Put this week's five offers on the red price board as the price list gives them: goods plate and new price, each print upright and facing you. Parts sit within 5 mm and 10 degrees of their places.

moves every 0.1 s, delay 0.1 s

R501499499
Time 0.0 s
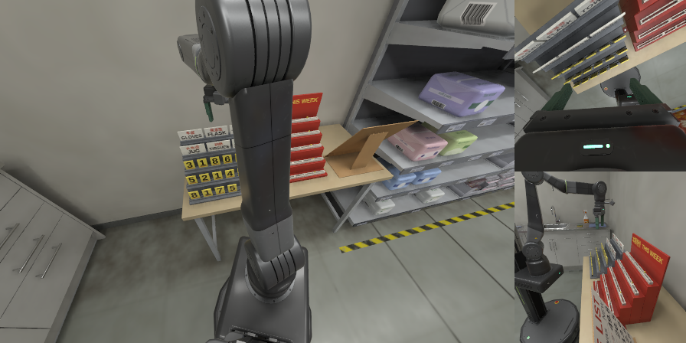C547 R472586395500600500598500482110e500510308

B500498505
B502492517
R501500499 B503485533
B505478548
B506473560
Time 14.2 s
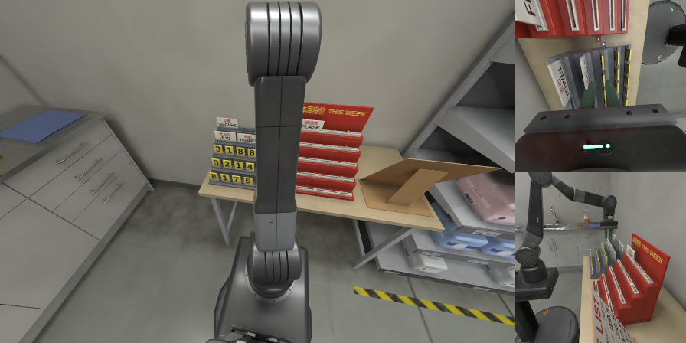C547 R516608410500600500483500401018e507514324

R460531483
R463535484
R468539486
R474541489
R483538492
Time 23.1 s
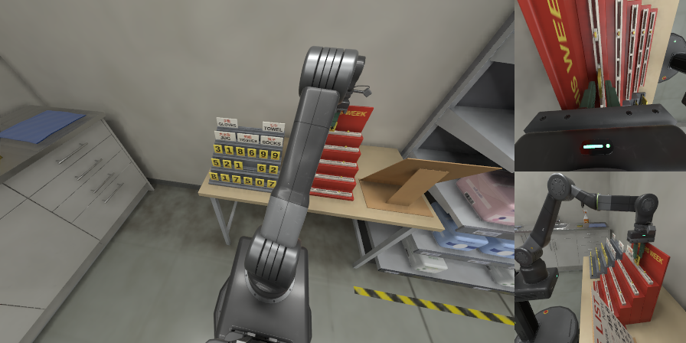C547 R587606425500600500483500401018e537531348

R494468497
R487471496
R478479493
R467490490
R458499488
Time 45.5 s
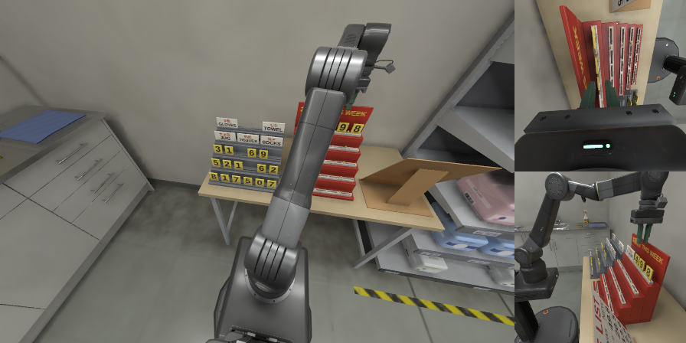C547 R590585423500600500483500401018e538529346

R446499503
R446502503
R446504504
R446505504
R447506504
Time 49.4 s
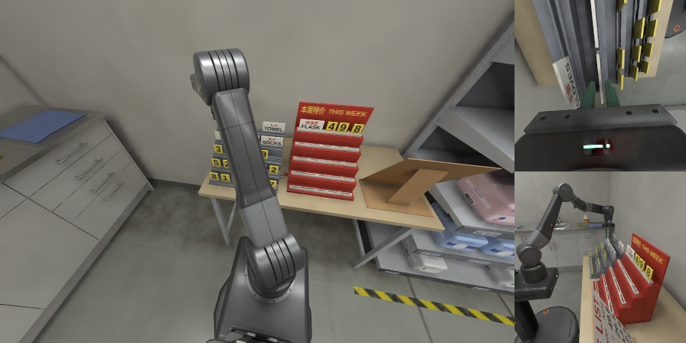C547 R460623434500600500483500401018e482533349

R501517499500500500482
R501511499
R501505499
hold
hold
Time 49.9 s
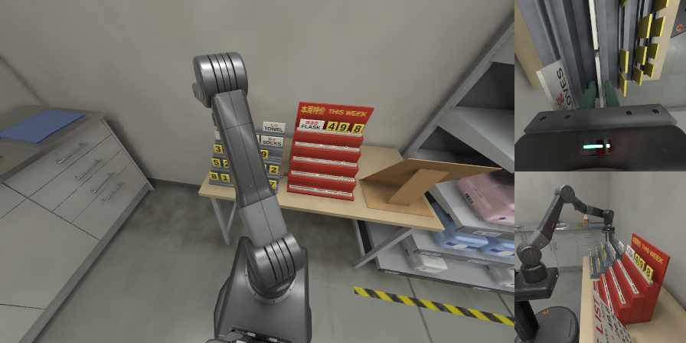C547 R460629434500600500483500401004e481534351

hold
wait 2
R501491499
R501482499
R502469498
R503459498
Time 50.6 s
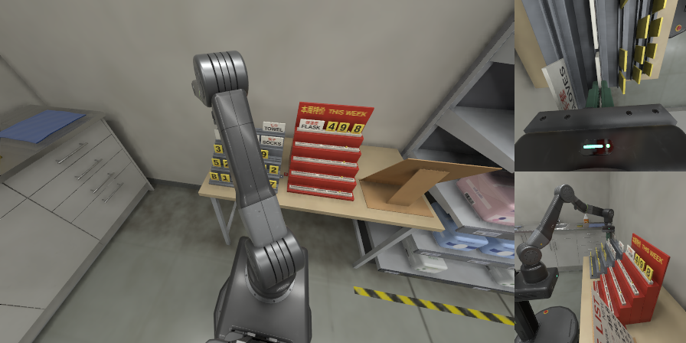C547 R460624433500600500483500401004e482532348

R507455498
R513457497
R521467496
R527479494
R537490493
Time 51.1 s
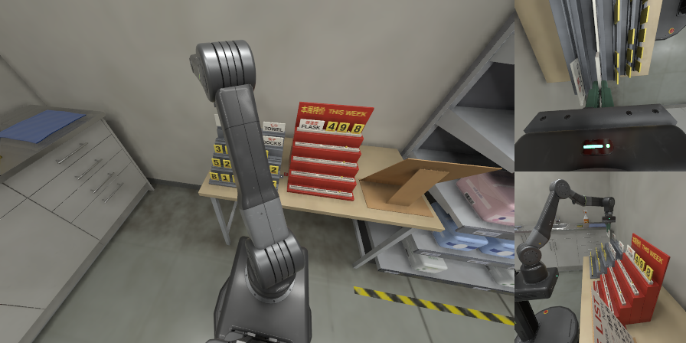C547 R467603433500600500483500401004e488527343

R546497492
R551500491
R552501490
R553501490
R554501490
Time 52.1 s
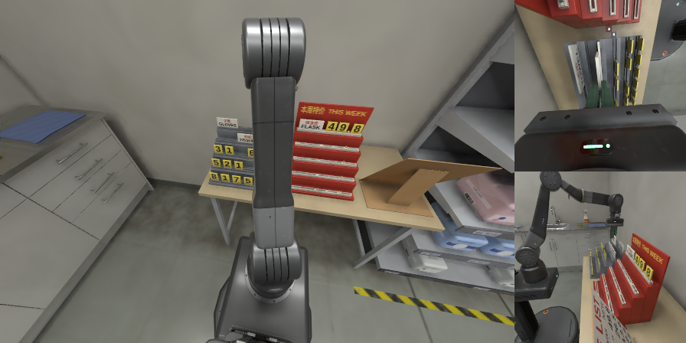C547 R521604424500600500483499401004e510519336

R552503491
R552505490
R551507490
R549510491
R545513492
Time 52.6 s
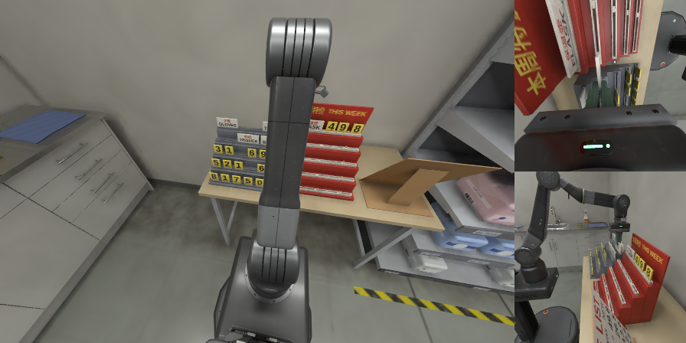C547 R549607419499600500483500401004e521520337

R535516493
R524518495
R512517497
R503513498
R500507499
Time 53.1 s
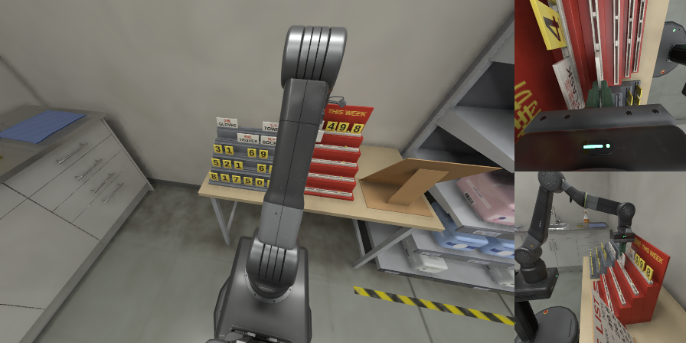C547 R563616417500600499483499401004e526523340

hold
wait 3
R499499499
R498499499
hold
hold
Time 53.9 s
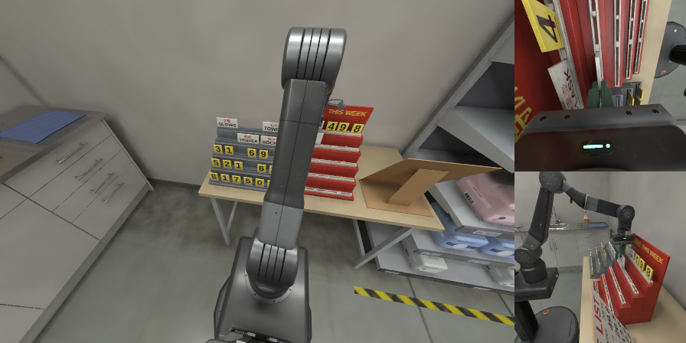C547 R563618417500600500483500401004e526523340

hold
R499500499
R499502500
R499504500
R500504500
R500505499
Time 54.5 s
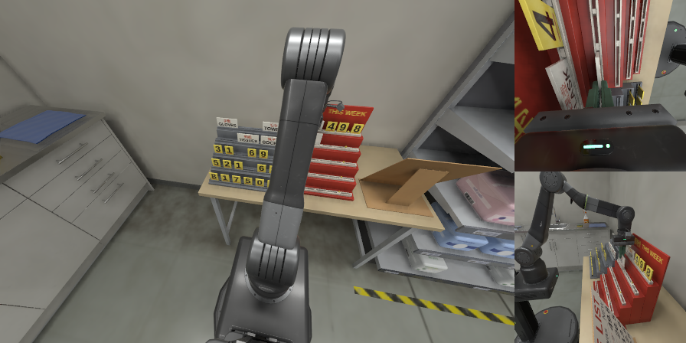C547 R563619417500600499483499401004e526523341

R500505499
R499505499
R499504499
R500503499
R500502499501500500514
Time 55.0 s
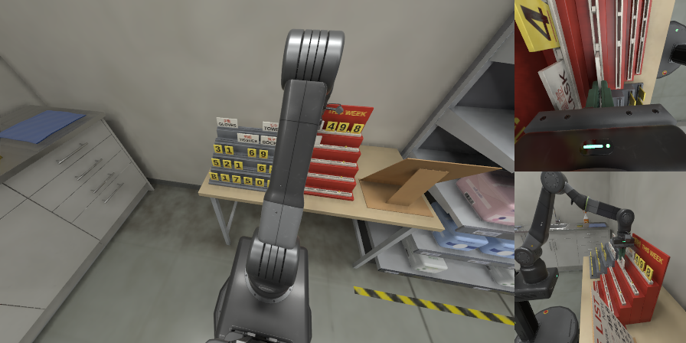C547 R563622417500600499483499401004e526524342

R500501499
hold
hold
hold
hold
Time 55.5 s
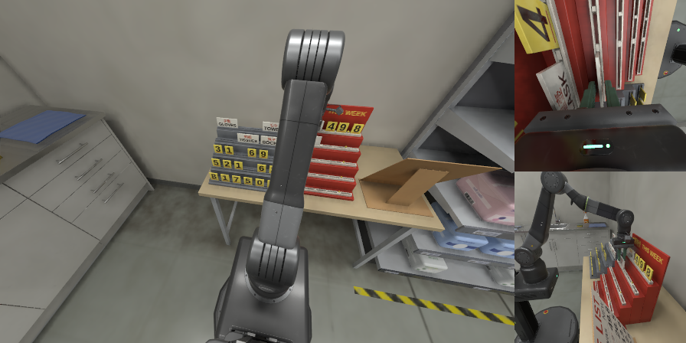C547 R563622417500600500483500401018e526524342

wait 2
R499492499
R499484499
R499475498
R498471497
R494475495
R488484491
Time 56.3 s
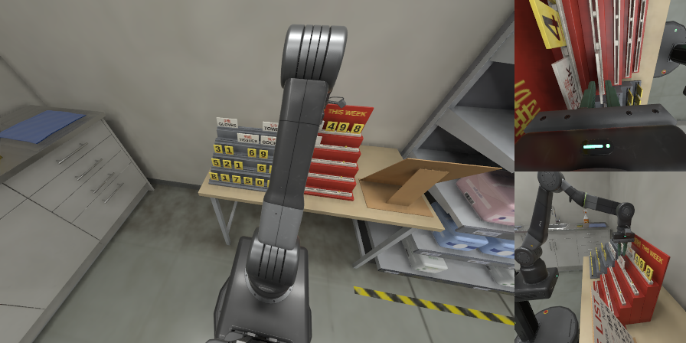C547 R562612417500600501483500401018e524521337

R482496484
R476505477
R470512471
R465515469
R462517471
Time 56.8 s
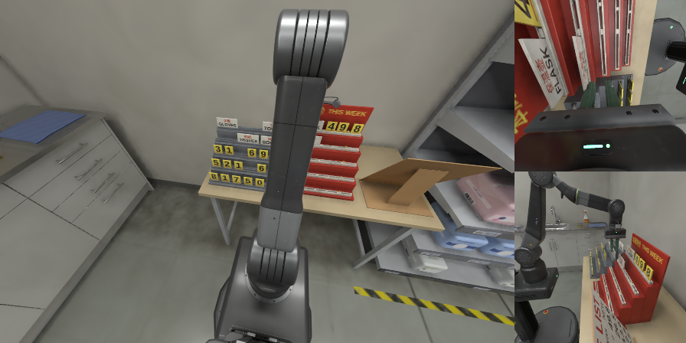C547 R550613406500600500483500401018e518515326

R460519475
R459523482
R460526488
R465531494
R471534498
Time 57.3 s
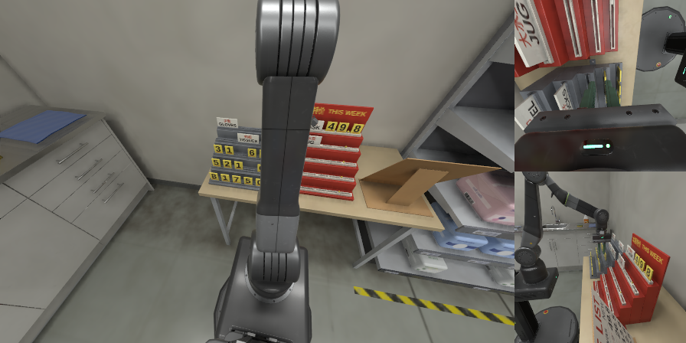C547 R529626396500600500483500401018e511513323

R481533499
R489529498
R495521497
R498514498
R500507499
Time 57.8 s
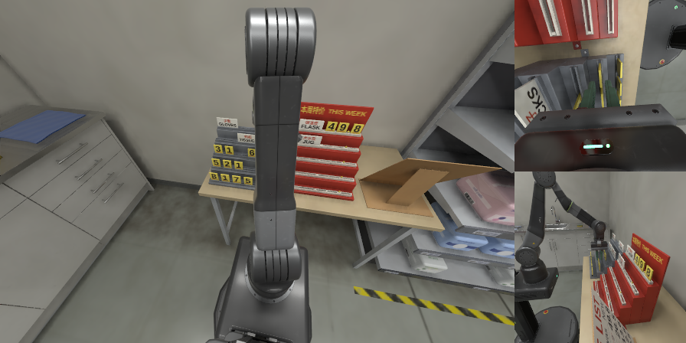C547 R521641395500600500483500401018e509517331

hold
hold
hold
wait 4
R501508500
R501516500
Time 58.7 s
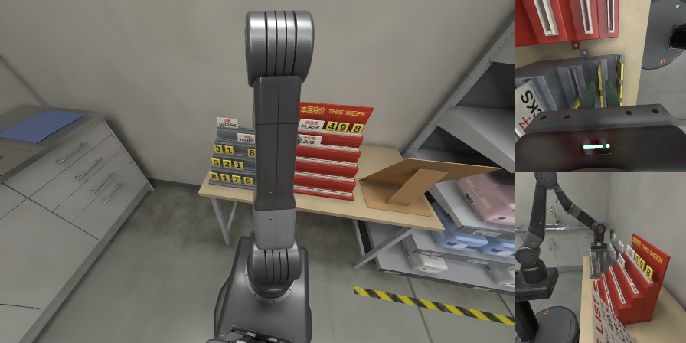C547 R521642395500600500483500401018e509518333

R501520499
R500518499500500500482
R500511499
R500505499
hold
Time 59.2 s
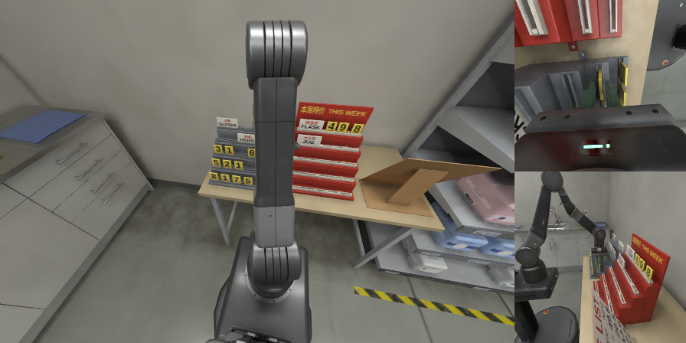C547 R521651395500600500483500401018e508521338

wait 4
R500499499
hold
hold
R500492499
R501483499
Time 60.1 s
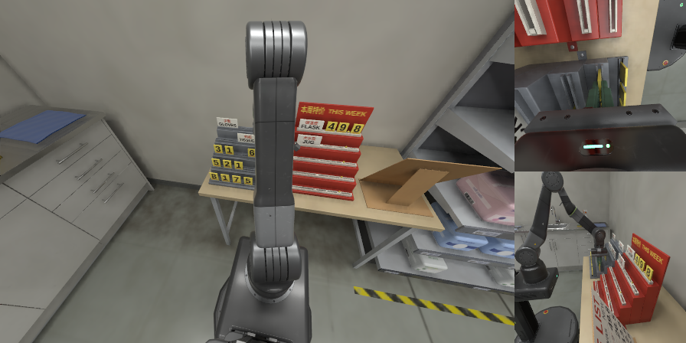C547 R521650395500600500483500401004e508520337

R503472500
R507464501
R516460503
R526460506
R534463509
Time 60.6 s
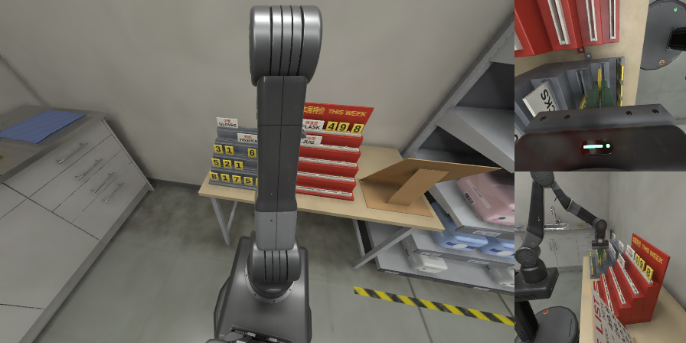C547 R528632397500600500483500401004e512515327

R538466510
R540467510
R541468510
R542469510
R541470510
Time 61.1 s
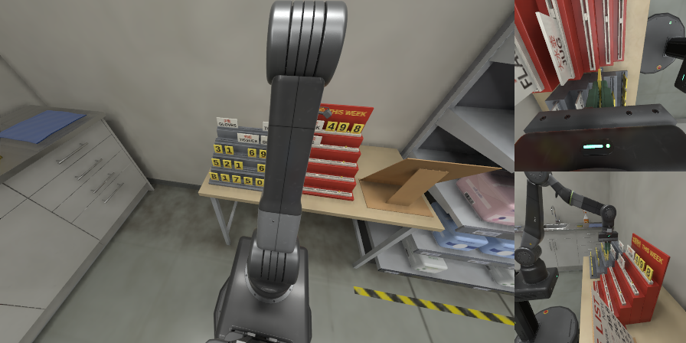C547 R550614403499600500483500401004e519515326

R541470511
R542471511
R543476511
R542482511
R538492510
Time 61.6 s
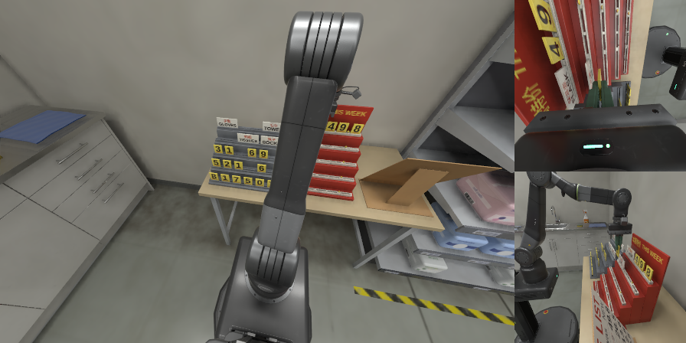C547 R572600410499600500483500401004e528518332

R532503508
R525516505
R518526504
R511531502
R505530501
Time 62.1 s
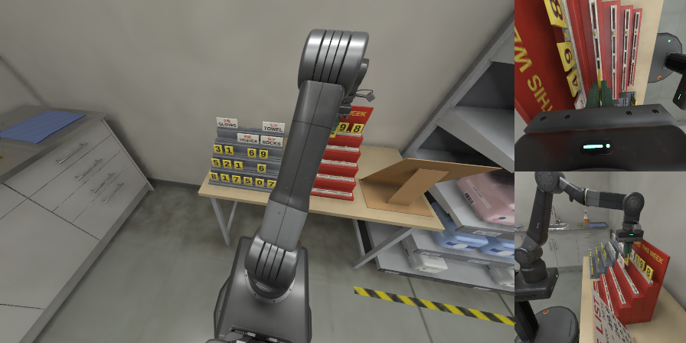C547 R585610413500600500483500401004e535524340

R501523500
R499515499
R499507499
hold
hold
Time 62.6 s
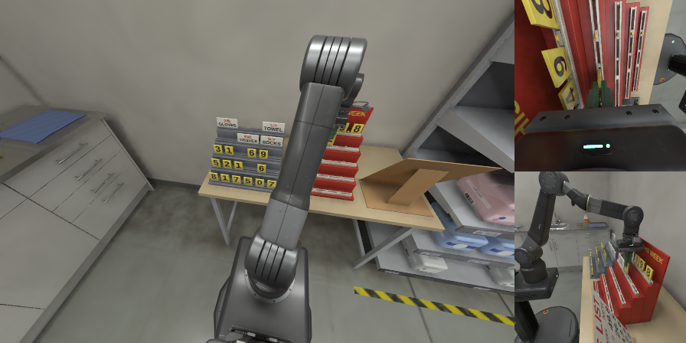C547 R585618413500600500483500401004e536526342

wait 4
R498499499
hold
hold
hold
R500500499
R500502499
R500503499
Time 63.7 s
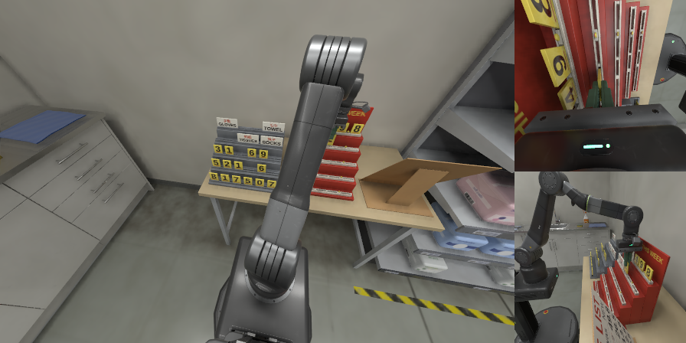C547 R585618413500600500483500401004e536526342

R499504500
R499505500
R499505499
R500505499
R500505499
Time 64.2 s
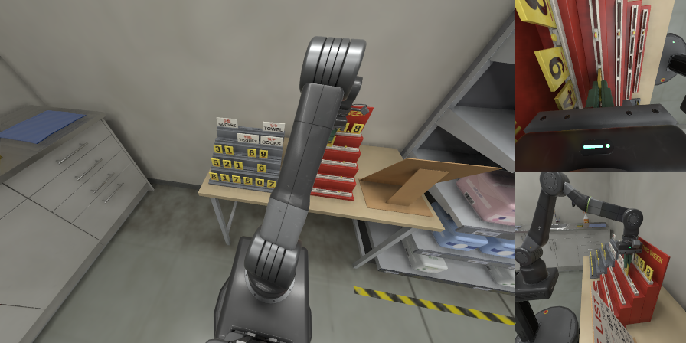C547 R585621413500600500483500401004e537527343

R499504499
R499502499500500500514
R499500499
hold
hold
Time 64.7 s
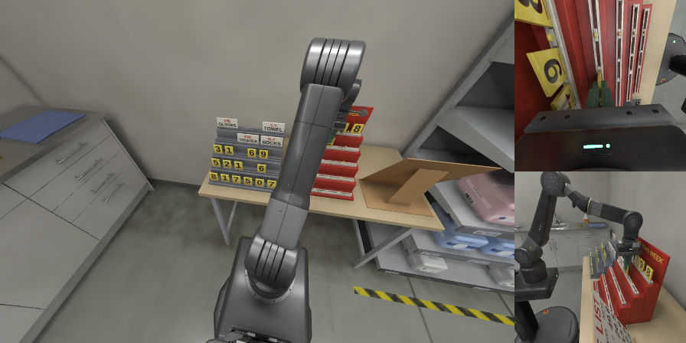C547 R585623413500600500483500401012e537527343

hold
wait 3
R499491499
R499481499
R498469499
R495461498
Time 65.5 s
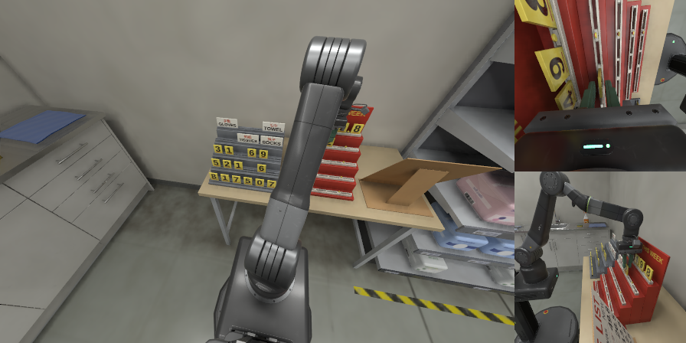C547 R585617413500600500483500401018e536525341

R488461497
R481468496
R472481494
R464493492
R455506490
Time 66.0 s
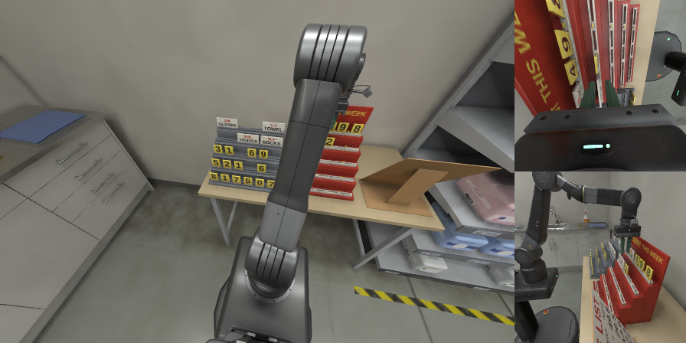C547 R576602411500600500483500401018e528519333

R450514490
R449518490
R449519489
R449520489
R449520489
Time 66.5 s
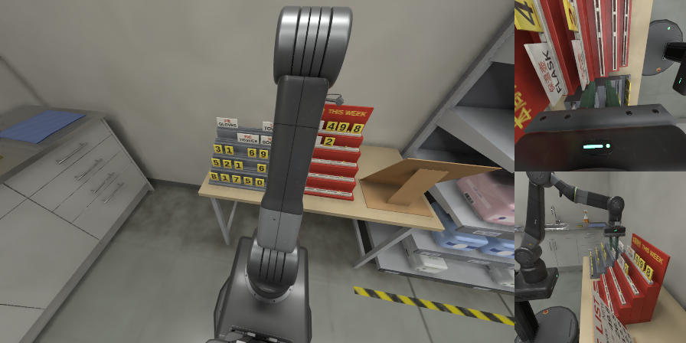C547 R549610406500600500483500401018e518515326

R449520489
R449519489
R449520489
R451522489
R456527490
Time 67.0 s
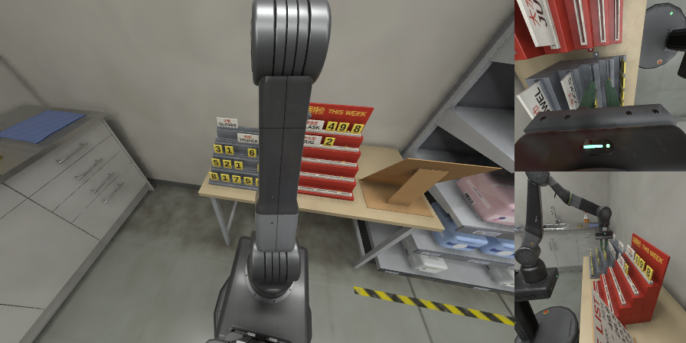C547 R522622401500600500483500401018e509514323

R462532492
R474534494
R485532496
R493525498
R498516499
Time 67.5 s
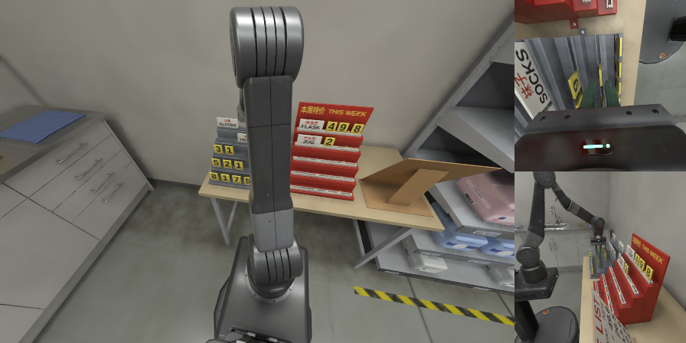C547 R507639398500600500483500401018e503517331

R500508499
hold
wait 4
R501499499
hold
R501500499
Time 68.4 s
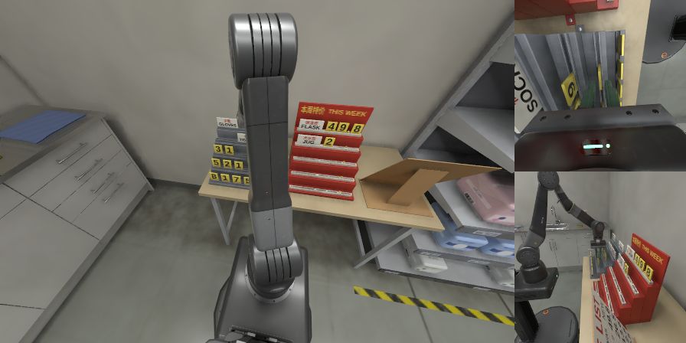C547 R507642398500600500483500401018e503518332

hold
hold
R501507499
R501516499
R500520499
R500518499500500500482
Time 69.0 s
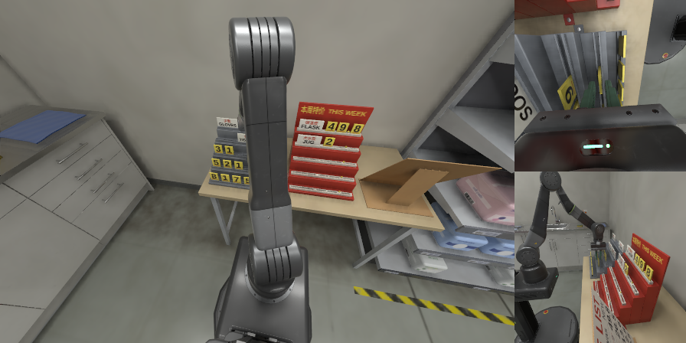C547 R507648398500600500483500401018e502520336

R500511499
R501504499
hold
hold
R500500499
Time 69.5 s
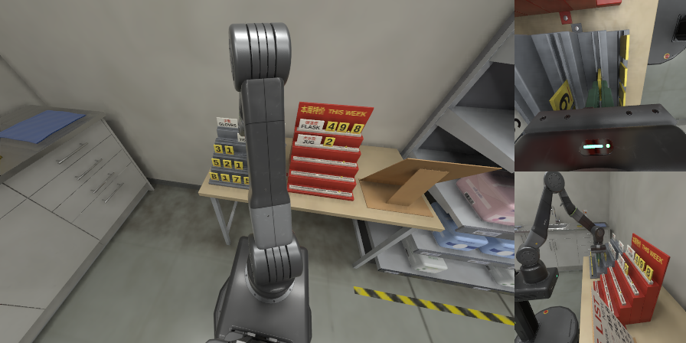C547 R507651398500600500483500401004e502521339

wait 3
R500492499
R501482499
R504472500
R509465500
R520462502
R532463504
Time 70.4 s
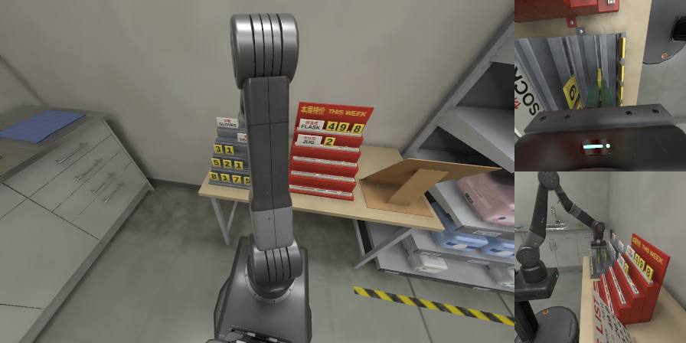C547 R510638398500600500483500401004e505516329

R542466505
R546469505
R548472506
R549474506
R549476506
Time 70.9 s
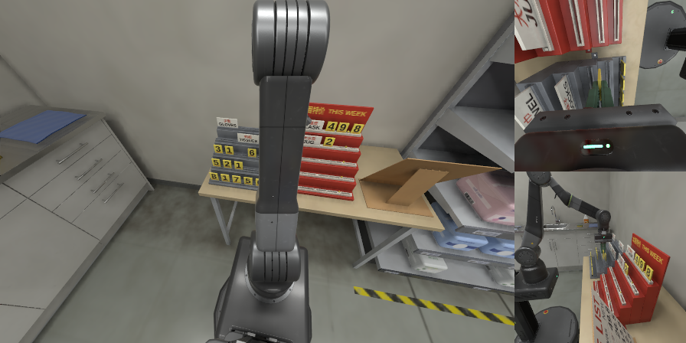C547 R533621402499600500483500401004e514514325

R550478506
R550478506
R550478507
R550478507
R551479506
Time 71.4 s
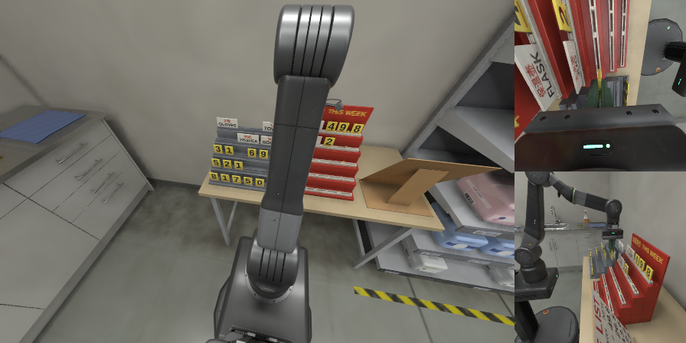C547 R560609406499600500483500401004e524516329

R550479506
R549479506
R545480506
R540483505
R533493504
